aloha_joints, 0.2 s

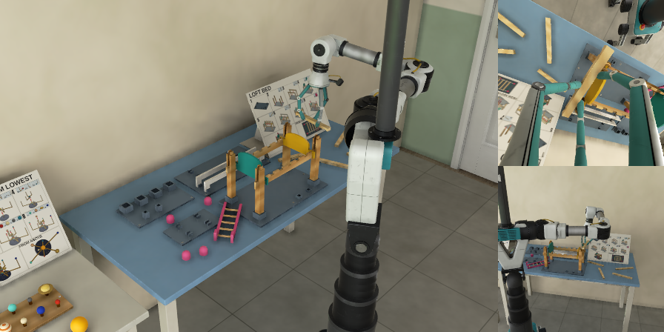R joints 92 115 -82 100 -85 96 110, 254 -614 259, 4 6 -100, 57 82 7, 47, tips 0 -6 196, 36 21 200, -37 20 199. Torso joints 376. Base. Camera -20 1441 1296, 22 -83 -52, -97 -25 0
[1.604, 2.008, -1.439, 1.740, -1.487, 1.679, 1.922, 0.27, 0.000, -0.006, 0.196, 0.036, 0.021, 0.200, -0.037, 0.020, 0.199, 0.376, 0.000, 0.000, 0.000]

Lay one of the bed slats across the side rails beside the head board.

[1.627, 1.902, -1.431, 1.833, -1.456, 1.686, 2.108, 0.18, 0.000, 0.001, 0.193, 0.033, 0.014, 0.200, -0.035, 0.014, 0.198, 0.377, 0.000, 0.000, 0.000]
